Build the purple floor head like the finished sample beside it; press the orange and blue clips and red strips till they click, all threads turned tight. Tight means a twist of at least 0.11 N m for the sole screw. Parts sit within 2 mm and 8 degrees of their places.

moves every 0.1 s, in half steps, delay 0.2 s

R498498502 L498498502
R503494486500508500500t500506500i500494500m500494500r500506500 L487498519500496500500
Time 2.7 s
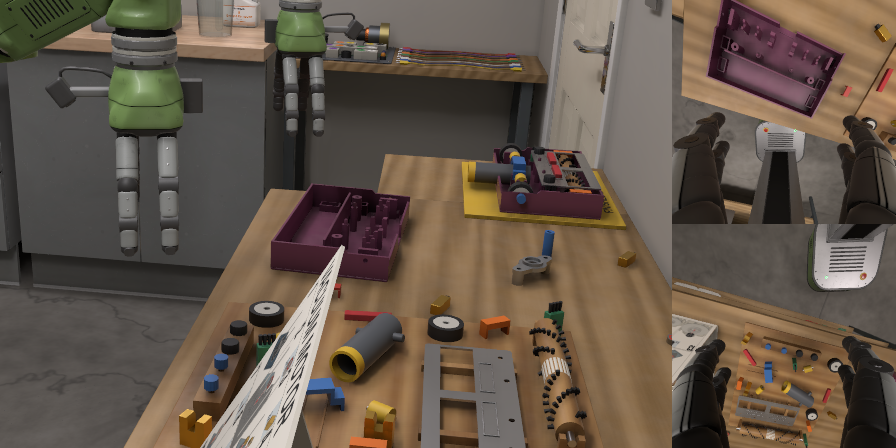C520 R458570466500600500481500598126t518426647i518574647m482574647r482426647e395530505 L490570576500600500519500402126t518574647i518426647m482426647r482574647e417522595

R510486461500522500500t500512500i500489500m500489500r500511500 L470500546500488500500
R514472431500540500500t500511500i500489500m500489500r500511500 L448502579500480500500
R517458405500556500500t500509499i500489499m500489499r500510499 L430502608500472500500
R513452403498556500500t500506500i500489500m500489500r500511500 L419502627500466500500
R504458424498544498500t500505500i500489500m500489500r500511500 L413502635500464502500
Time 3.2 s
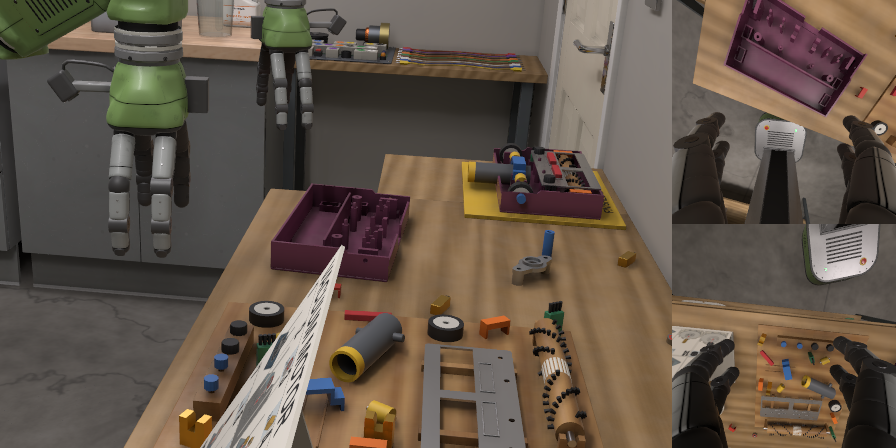C520 R462565452499600501509499600106t518439647i518561647m482561647r482439647e404527496 L481570591500600500532500405126t518574647i518426647m482426647r482574647e406527602

R500472454498526498500t500505500i500488500m500488500r500512500 L411502637502464502500
R497488482498510500500t500507500i500489500m500489500r500511500 L413502637502464502500
R498496498498502500500t500508500i500489500m500489500r500511500 L421504642502462502500
Rt500508500i500488500m500488500r500512500 L432506648500460502500
Rt500509500i500488500m500488500r500512500 L440508651500456504500
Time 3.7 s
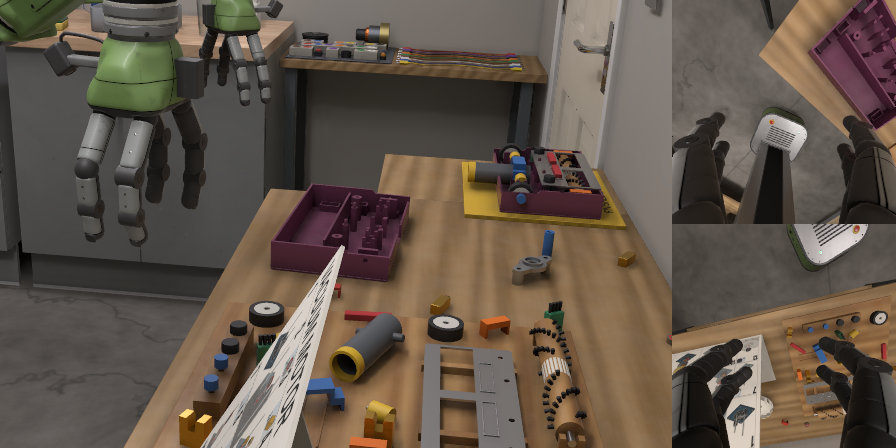C520 R462559441499600501531500595079t518449647i518544647m482544647r482456647e409522489 L458570627501600499561499421126t518574647i518426647m482426647r482574647e385530612

Rt500509500i500488500m500488500r500512500 L446508653502452504500
R498498502t500509500i500495500m500495500r500505500 L438506648504452502500
Rt500510500i500495500m500495500r500505500 L419506639504452500500
Rt500512500r500503500 L401506627502452500500
Rt500505499i500490498m500490498r500510498 L386506616502450502500
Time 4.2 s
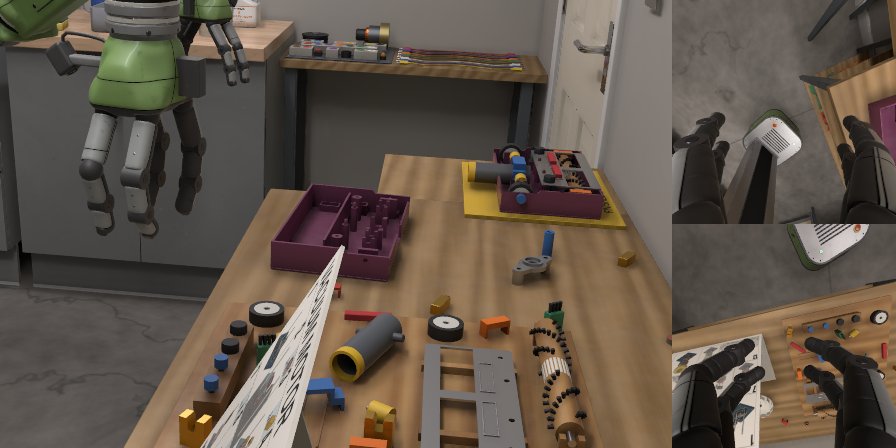C520 R463559441500600500530500595052t518463647i518531647m482531647r482469647e409523489 L441572666500600499589499454126t518574647i518426647m482426647r482574647e382530621

Rt500517496i500472491m500472491r500528491 L373506601502450502500
Rt500502500i500498500m500498500r500502500 L364506587502452502500
Rt500500501i500508502m500508502r500492502 L355506568502452502500
Rr500485504 L346506550502450502500
L341506529502448502500
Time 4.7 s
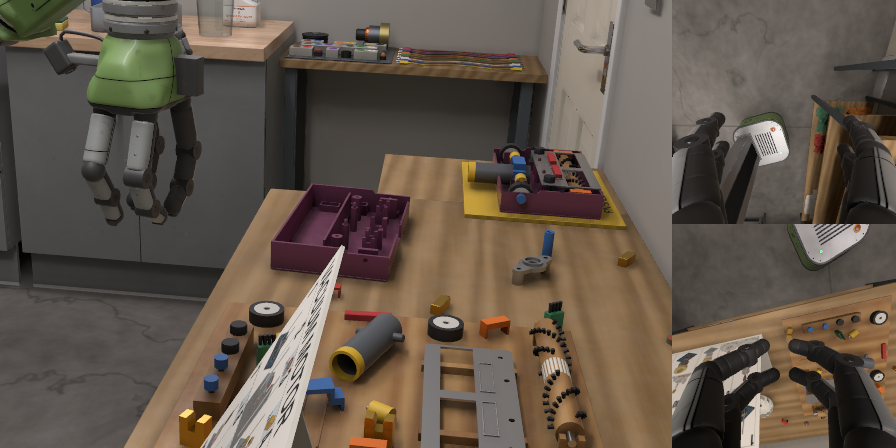C520 R463558441500600500530500595030t518474646i518520645m482520645r482480645e409523489 L408574691501600500600499497126t518574647i518426647m482426647r482574647e374532625

L338504511500450502500
L341504494500450502500
L351502482500452504500
L377504479500460504500
L409504483500470502500
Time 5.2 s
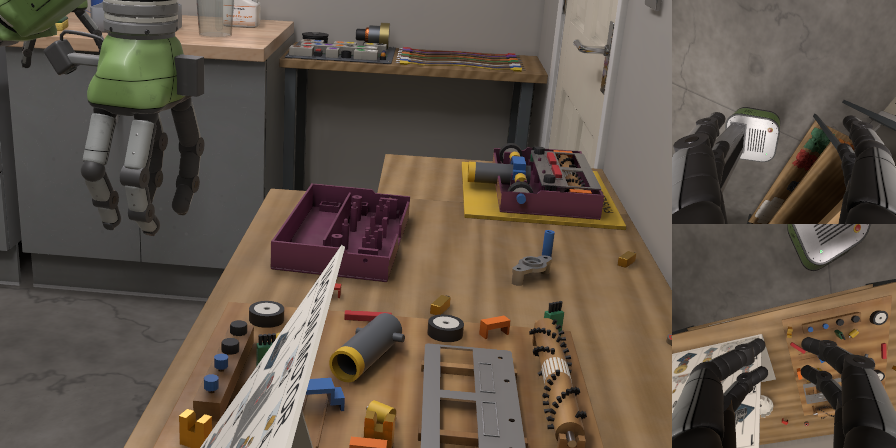C520 R462558441500600500530500595040t518472647i518528647m482528647r482472647e409523489 L367575693501600500591499542126t518574647i518426647m482426647r482574647e366533618

L443502489500480502500
hold
hold
hold
L498500500
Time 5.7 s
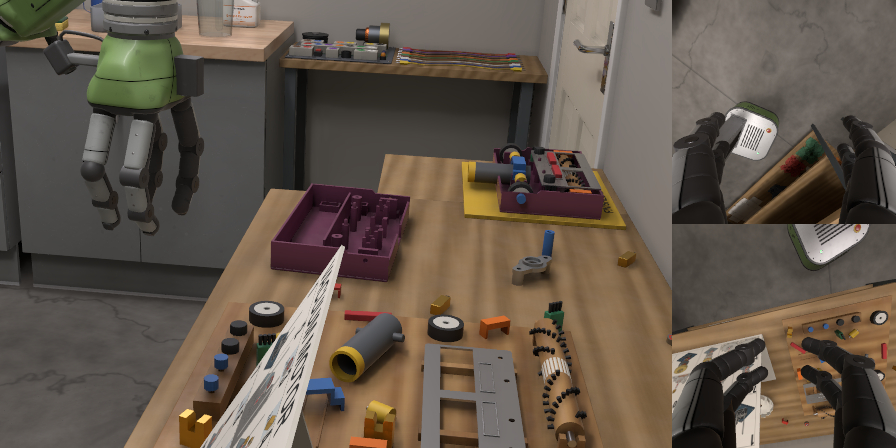C520 R462559441500600500530500595040t518472647i518528647m482528647r482472647e409523489 L354575690500600501583499556126t518574647i518426647m482426647r482574647e365533616

hold
hold
L496500500
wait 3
B503502497
B512505489
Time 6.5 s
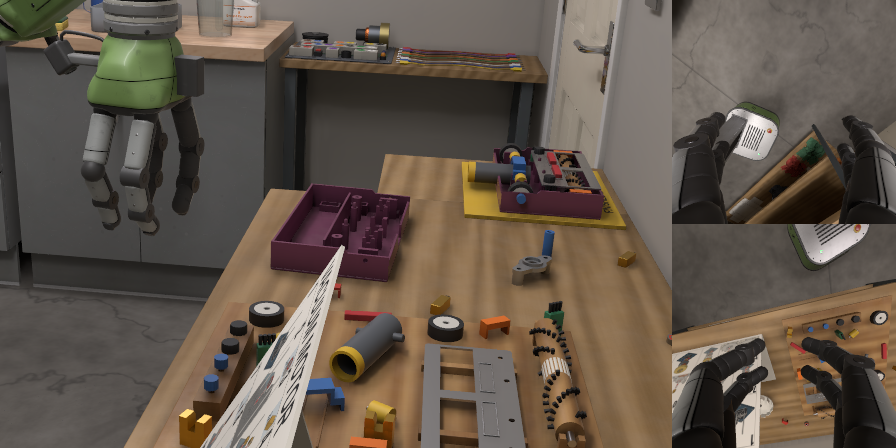C520 R463559441500600500530500595040t518472647i518528647m482528647r482472647e409523489 L353575690500600501583500556126t518574647i518426647m482426647r482574647e365533616

B525510479
B537515470
L512504507498500502500 B545518463
B551520457
B554521455
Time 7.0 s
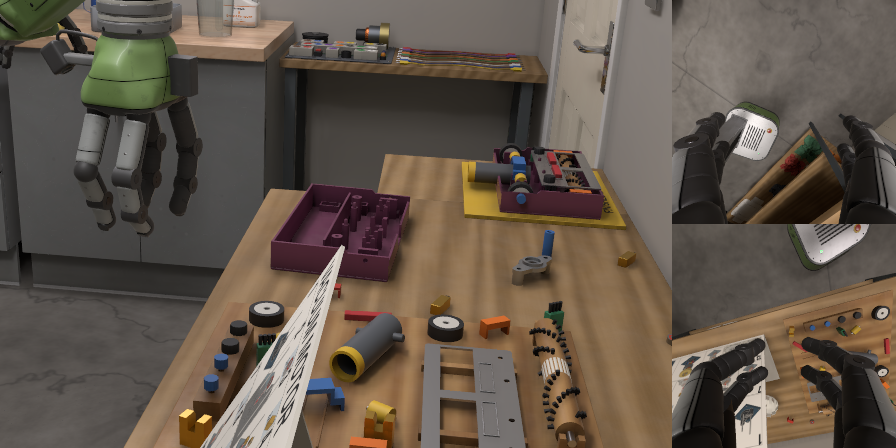C520 R464558440500600500537500593040t518472647i518528647m482528647r482472647e416523493 L373575696501600501587499550126t518574647i518426647m482426647r482574647e383533624

R496500498 B553521455
B549519459
B542517464
B533513472
B521509481
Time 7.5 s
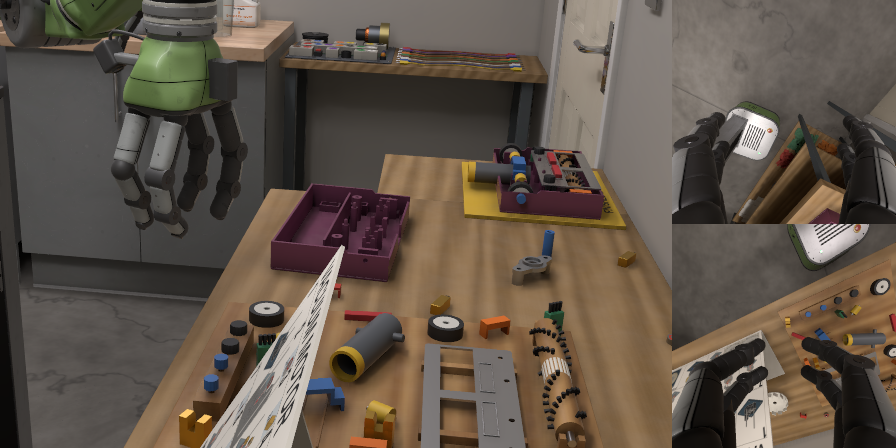C520 R471558440500600500552500586040t518472647i518528647m482528647r482472647e431523499 L423576707500600500594500535126t518574647i518426647m482426647r482574647e419533633

L492498498 B509504492
hold
hold
hold
hold
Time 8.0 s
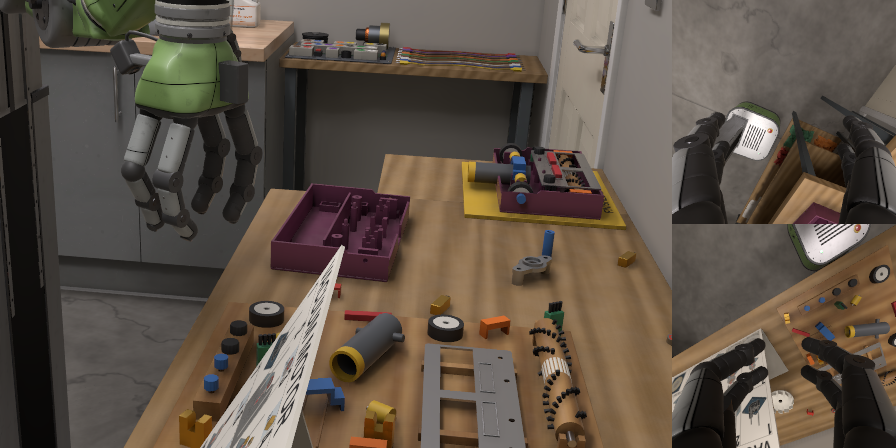C520 R472558439500600500555500583040t518472647i518528647m482528647r482472647e433523500 L436576708500600500595500531126t518574647i518426647m482426647r482574647e426533634

hold
hold
hold
hold
hold
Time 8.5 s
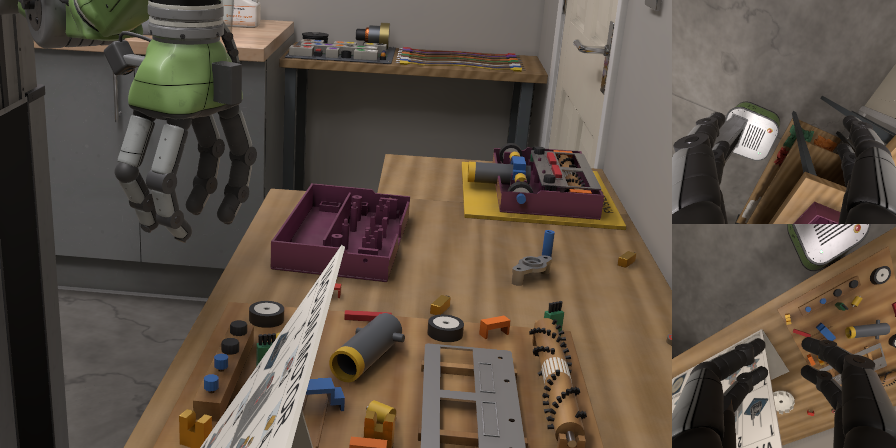C520 R473559439500600500555500583040t518472647i518528647m482528647r482472647e434523500 L436576708500600500595500531126t518574647i518426647m482426647r482574647e426533634

hold
R498506500e500508500 L498508500e500508500
R500520500e500522500 L500522500e500522500
R500536502e500536500 L500536500e500536500
R500548502e500546500 L500548502e500546500
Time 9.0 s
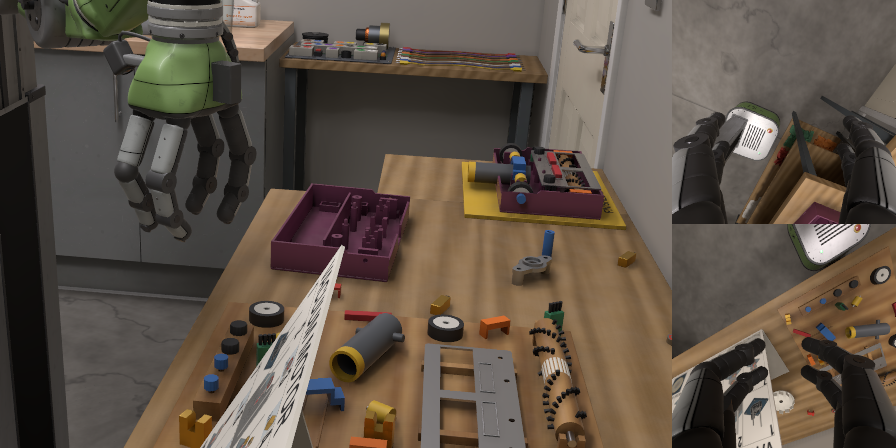C520 R472560439500600500555500583040t518472647i518528647m482528647r482472647e434525500 L435577708500600500595500531126t518574647i518426647m482426647r482574647e426535634

R500556500e500554500 L500556502e500552500
R498552500e500552500 L498552500e500550500
R498544500e500546500 L498544500e500546500
R498542500e500544500 L498542500e500544500
R498542500e500544500 L498544502e500544500
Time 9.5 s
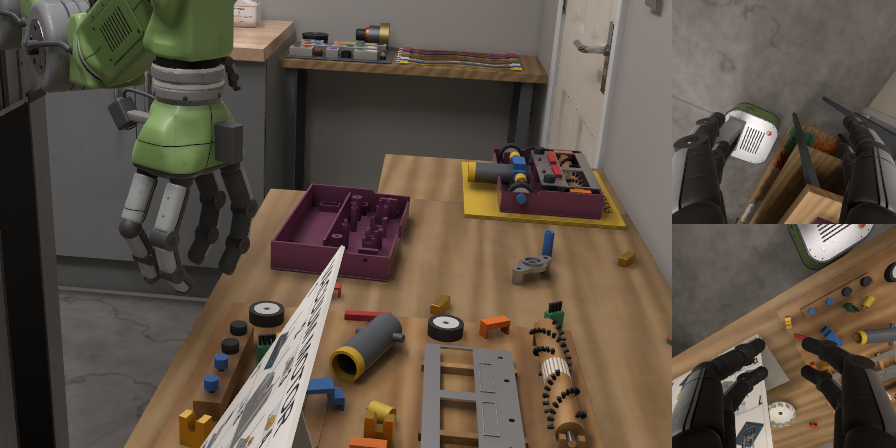C520 R472573439500600500555500583040t518472647i518528647m482528647r482472647e434538500 L436590708500600500595500531126t518574647i518426647m482426647r482574647e426548634

R498540502e500542500 L498540502e500542500
R498528502e500532500 L500530500e502536502
R498512500e502516498 L500514500e502520502
Re500504498 Le500504500
Re500500500 Le500500500
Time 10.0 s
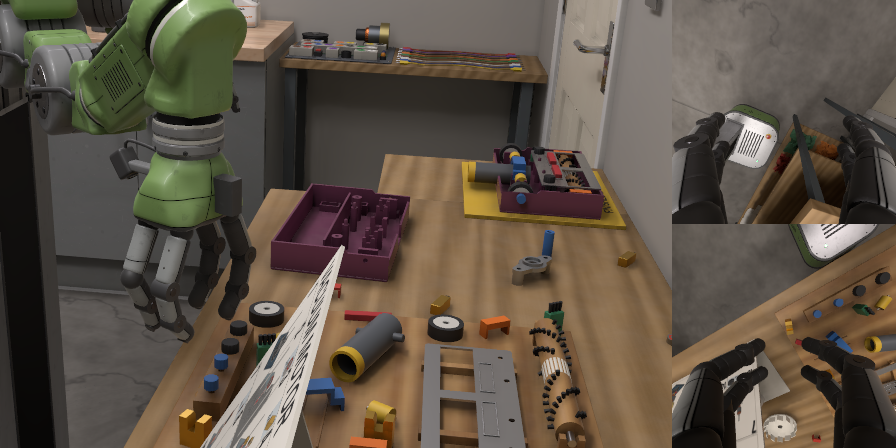C520 R472583439500600500555500583040t518472647i518528647m482528647r482472647e434547500 L436600708500600500595500531126t518574647i518426647m482426647r482574647e426558634

hold
hold
R498510502498522500500
R498522502494548500500e496526508
R496534500490570501500e495526516
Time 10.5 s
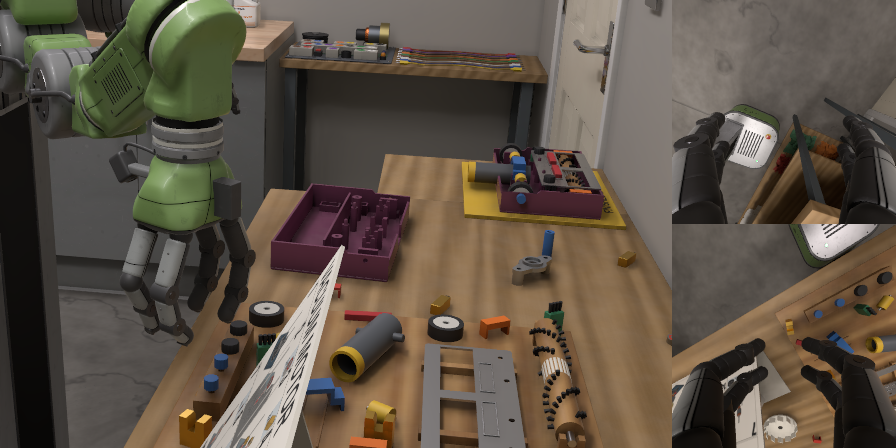C520 R472583439500600500557500582040t518472647i518528647m482528647r482472647e434548500 L436600708500600500595500531126t518574647i518426647m482426647r482574647e426558634

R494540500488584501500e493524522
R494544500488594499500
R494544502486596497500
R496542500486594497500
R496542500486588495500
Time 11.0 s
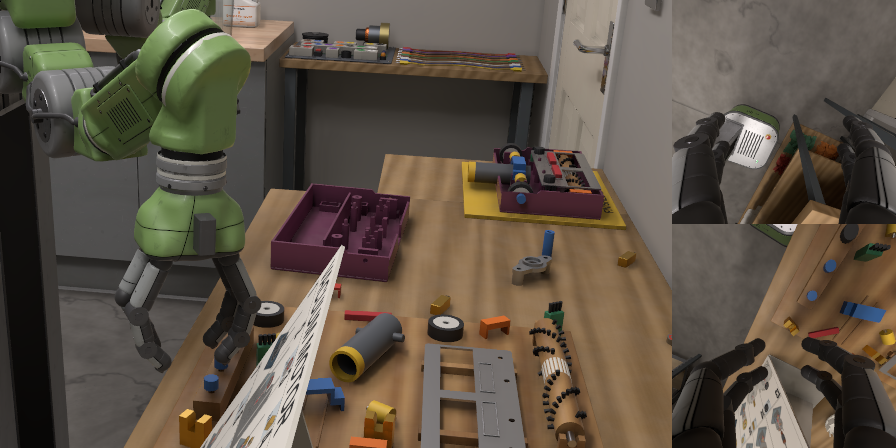C520 R471593439497600492597505523040t518472647i518528647m482528647r482472647e432558504 L436600708500600500595500531126t518574647i518426647m482426647r482574647e426558634

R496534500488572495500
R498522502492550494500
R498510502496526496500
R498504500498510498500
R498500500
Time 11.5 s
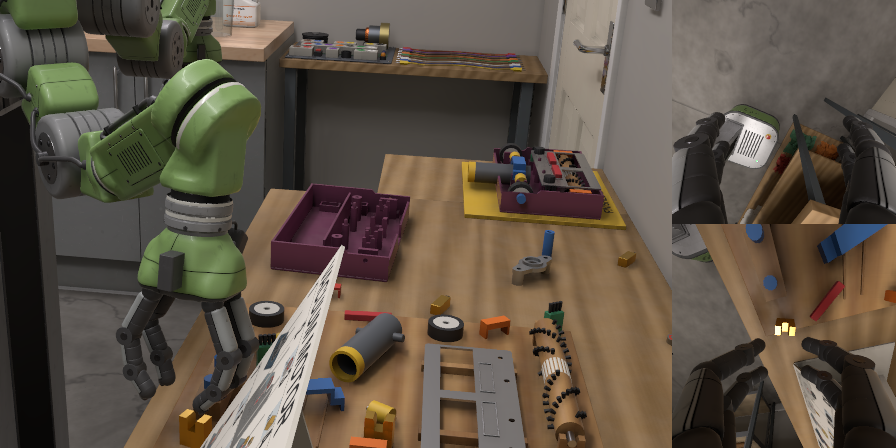C520 R470602439493599485592500460040t518472647i518528647m482528647r482472647e432567506 L436600708500600500595500531126t518574647i518426647m482426647r482574647e426558634

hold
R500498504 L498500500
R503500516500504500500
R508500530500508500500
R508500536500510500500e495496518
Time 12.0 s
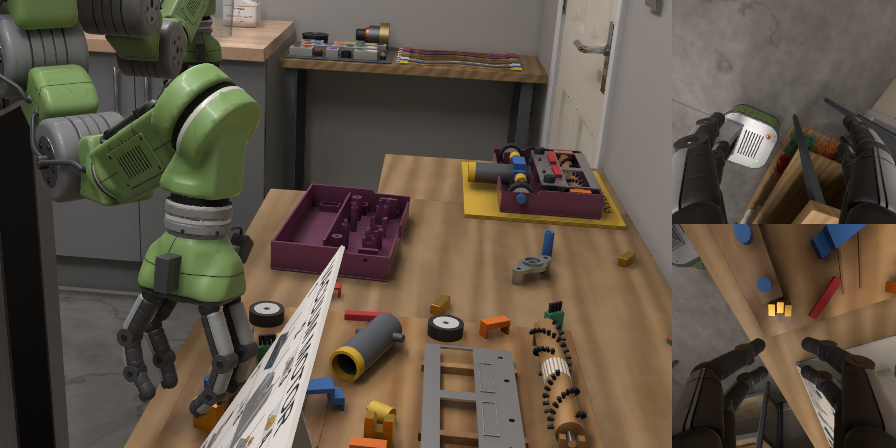C520 R470602439493598484591500458040t518472647i518528647m482528647r482472647e432568507 L436600708500600500595500531126t518574647i518426647m482426647r482574647e426558634

R508498534500508500500e495496516
R503498520e496498508
R500500506500502500500e500500500
Re500498500
hold
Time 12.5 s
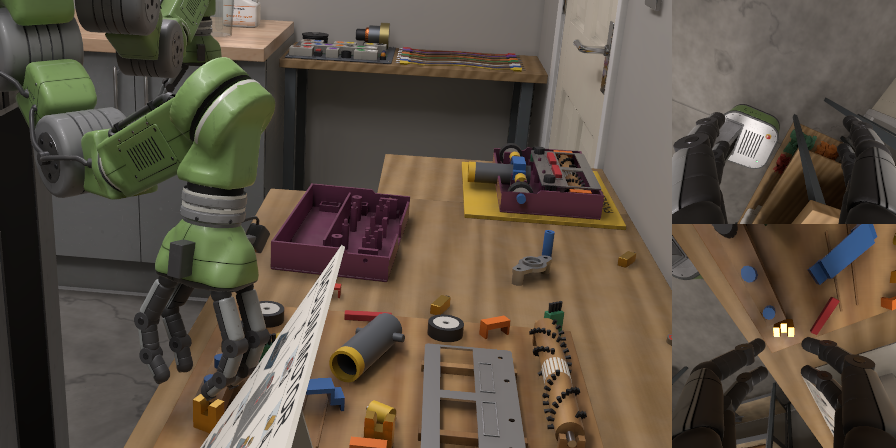C520 R472602446492598484588500452040t518472647i518528647m482528647r482472647e431567511 L436600708500600500595500531126t518574647i518426647m482426647r482574647e426558634

hold
R498518500
R500532500
R500536500
R500530500
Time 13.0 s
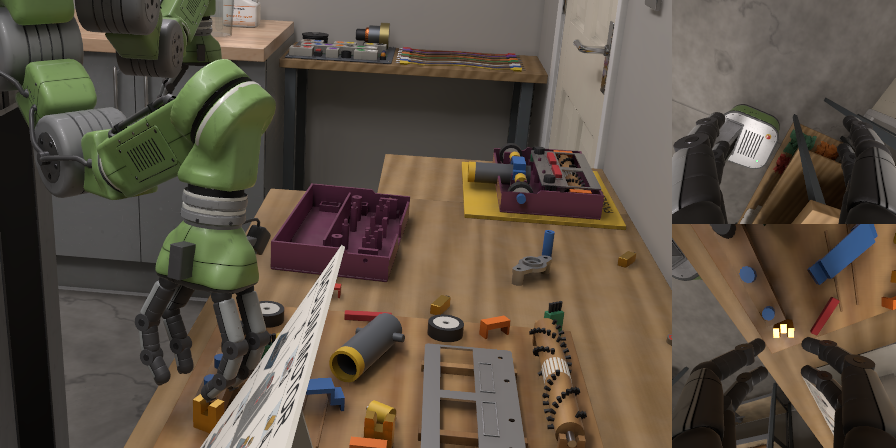C520 R472605446491598485587500452040t518472647i518528647m482528647r482472647e430569511 L436600708500600500595500531126t518574647i518426647m482426647r482574647e426558634

R498518500
hold
hold
hold
R498500500 L498502500
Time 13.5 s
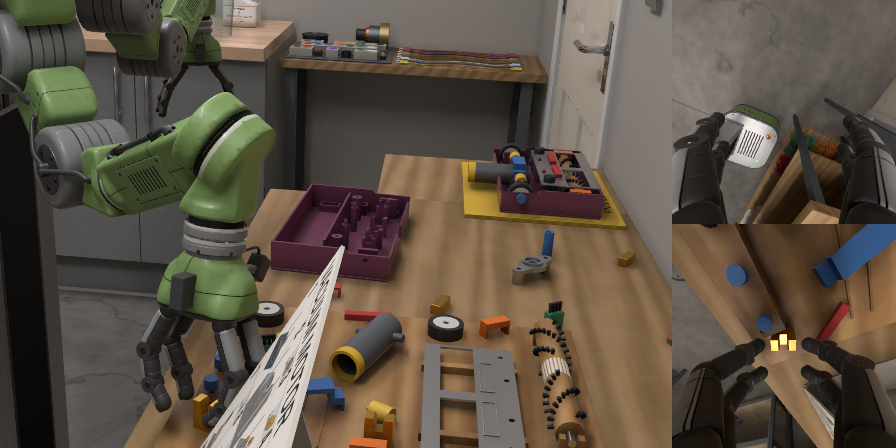C520 R472610446492598485587500452040t518472647i518528647m482528647r482472647e430571512 L436600708500600500595500531126t518574647i518426647m482426647r482574647e426558634

R498502500
Re498488502 Le500490498
Re496478504 Le500482496
Re496476504 Le498482494
Re496484504 Le498488496
Re498488502 Le498490498
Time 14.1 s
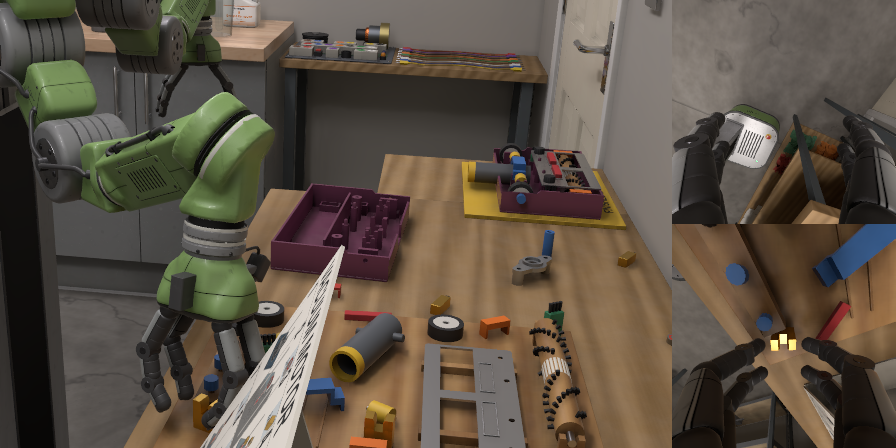C520 R472610446492598485587500452040t518472647i518528647m482528647r482472647e429568512 L436600708500600500595500531126t518574647i518426647m482426647r482574647e426555634

Re498492502 Le498494498
R500498500e498494502 L500498500e500496498
Re500496500 Le500496498
Re500496500 Le500496500
Re500496500 Le500498500
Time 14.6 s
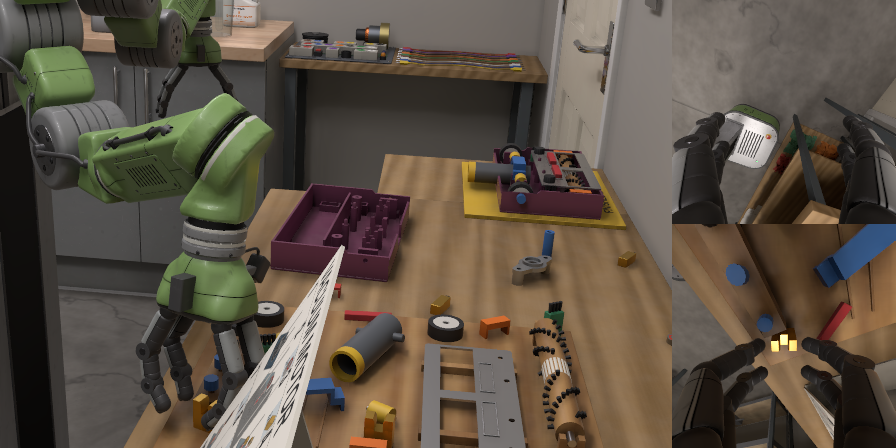C520 R472610446492598485587500452040t518472647i518528647m482528647r482472647e429566513 L436600708500600500595500531126t518574647i518426647m482426647r482574647e426553633

hold
hold
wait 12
Rt500504500i500496500m500496500r500504500
Rt500510500i500490500m500490500r500509500
Rt500512500i500488500m500488500r500512500
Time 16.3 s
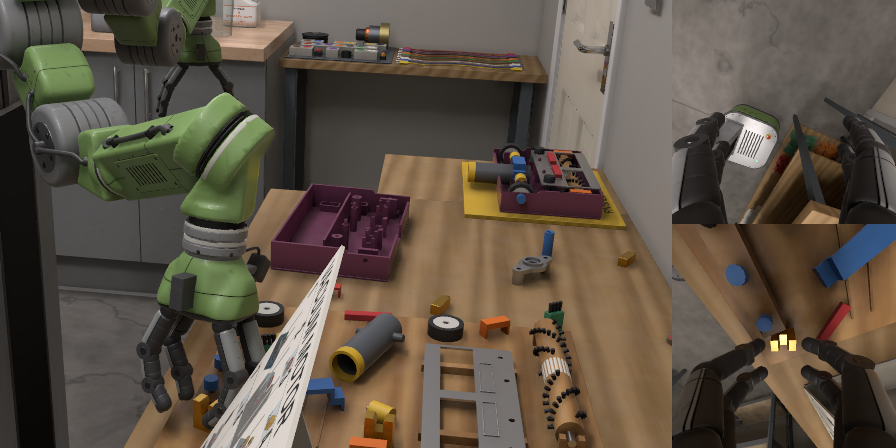C520 R472610446492598485587500452038t518473647i518527647m482527647r482473647e429565513 L436600708500600500595500531126t518574647i518426647m482426647r482574647e426553633

Rt500506500i500495500m500495500r500506500
Rt500509496i500486495m500487495r500514495
R498496500t500522489i500468483m500471484r500529484
R498476500t500532481i500454469m500459472r500541472
R500450500t500532481m500469478r500530478
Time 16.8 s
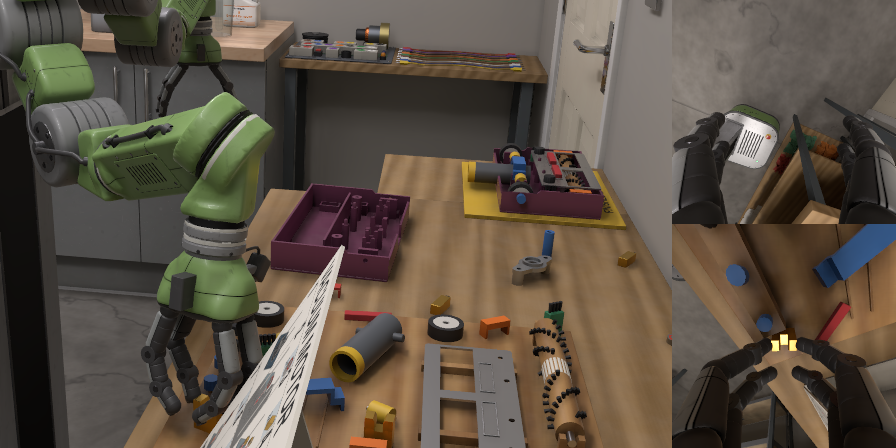C520 R472610446492598485587500452022t518481646i518520646m482507642r482493642e429565513 L436600708500600500595500531126t518574647i518426647m482426647r482574647e426553633

R502438504t500534480i500453469m500470479r500530479
R509438514t500533481m500470480r500530480
R532456544502496504500
R560478575504492506500
R575492596504492506500
